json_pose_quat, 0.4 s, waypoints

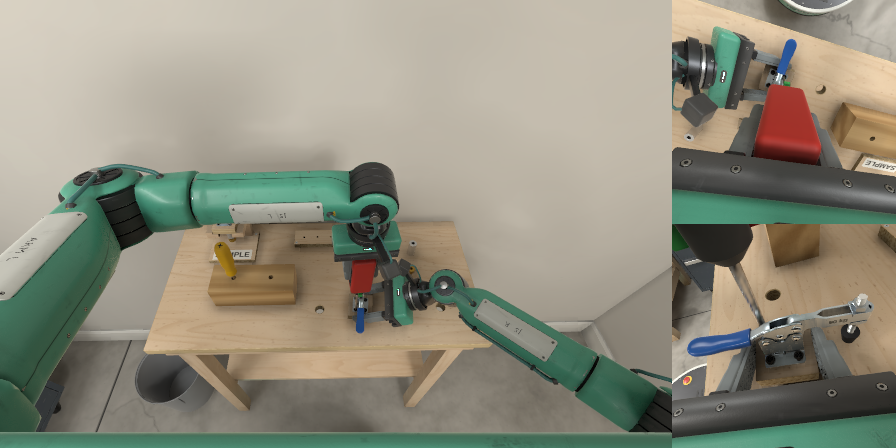R 479 -55 17, 7 86 -50, 100 -8 -1, 56. L 469 -49 183, -1 2 -100, -11 99 2, 42. Base. Head 0 50. Camera 132 -1 731, 64 0 -77, 0 -100 0
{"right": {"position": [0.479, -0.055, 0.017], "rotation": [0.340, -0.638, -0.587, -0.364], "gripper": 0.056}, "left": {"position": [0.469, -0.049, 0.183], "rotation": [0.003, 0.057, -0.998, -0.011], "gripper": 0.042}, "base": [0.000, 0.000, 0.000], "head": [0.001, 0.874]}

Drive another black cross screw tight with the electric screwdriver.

{"right": {"position": [0.479, -0.055, 0.018], "rotation": [0.340, -0.635, -0.587, -0.371], "gripper": 0.046}, "left": {"position": [0.469, -0.049, 0.180], "rotation": [-0.001, 0.061, -0.998, -0.005], "gripper": 0.032}}
